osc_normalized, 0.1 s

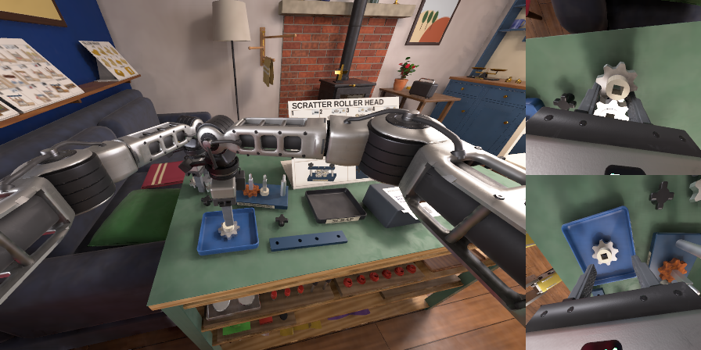R 443 79 70, 0 0 -100, 100 9 0, 64. L 614 197 19, 0 0 -100, 99 -15 0, 44. Base. Head -1 36. Camera 128 -1 415, 80 -1 -59, -2 -100 0

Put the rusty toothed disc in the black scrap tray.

[0.084, -0.036, 0.078, -0.001, -0.001, -0.041, -0.28, 0.000, 0.000, 0.000, 0.000, 0.000, 0.000, 0.42, 0.000, 0.000, 0.000, 0.000, 0.000]
